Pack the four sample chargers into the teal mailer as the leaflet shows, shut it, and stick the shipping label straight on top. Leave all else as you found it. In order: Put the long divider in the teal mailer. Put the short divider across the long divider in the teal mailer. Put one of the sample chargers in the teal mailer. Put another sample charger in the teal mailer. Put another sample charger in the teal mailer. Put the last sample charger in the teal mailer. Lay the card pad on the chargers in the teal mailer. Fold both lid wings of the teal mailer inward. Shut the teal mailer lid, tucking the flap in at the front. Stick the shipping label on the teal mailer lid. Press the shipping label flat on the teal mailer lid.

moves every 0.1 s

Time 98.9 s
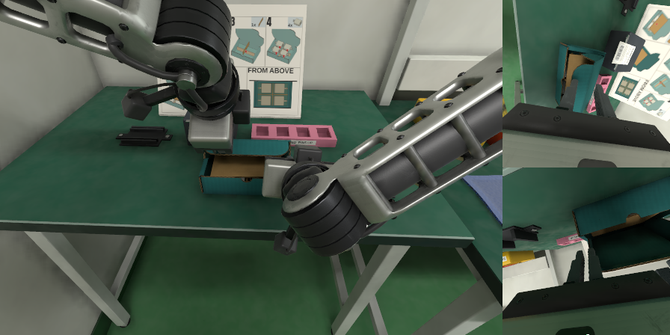C540 R518569335504545589400495508009e571502296 L486557336502582557502443582031e422484284 E500540

R529494506485499500497e543483475
R525493524477495502500
R513491537474493504497e539499478
R498492543476492505500e513506495
R484496543479494505500
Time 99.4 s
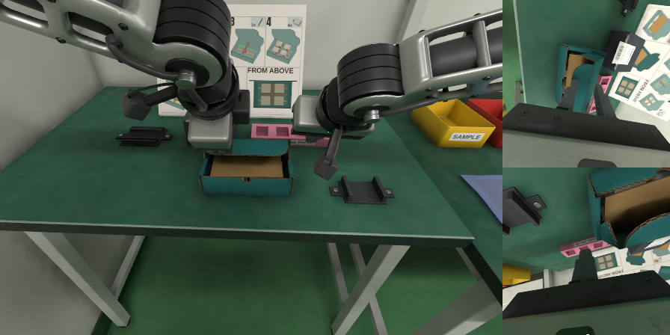C540 R525565352494577563400491501000e589498285 L486557336502582557502443582031e422483283 E500540

R473500540481497504500
R466506535481498503500
R460512529482500502500
R457517521483500502500
R457520513484500502500
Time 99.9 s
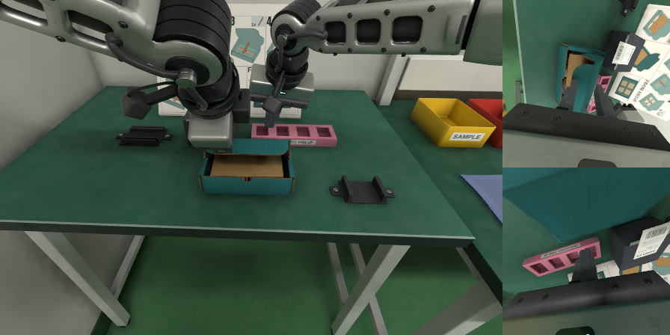C540 R507568368488592536401486503000e566508299 L486557336502582557502443582031e422484283 E500540

R461522507486499502500
R467523502489498502500
R476521499492498502500
R488517496496499502500
R496512495
